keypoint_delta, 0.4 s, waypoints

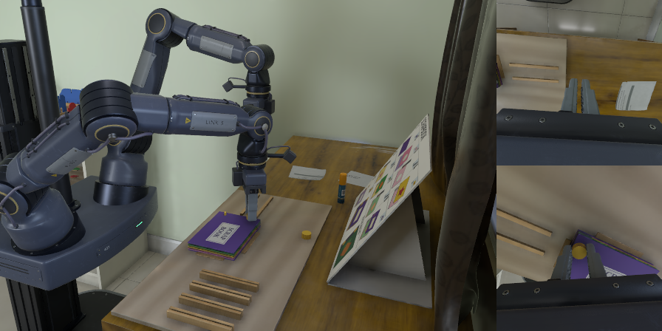R 12 461 902, -1 100 0, 16 0 -99, 21. L 30 350 1145, 0 100 0, 37 0 93, 6. Base. Camera 510, 0 35 94, 100 -1 0

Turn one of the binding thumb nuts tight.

R500501499504499492495499509 L500500500502500504498500496 B500500500
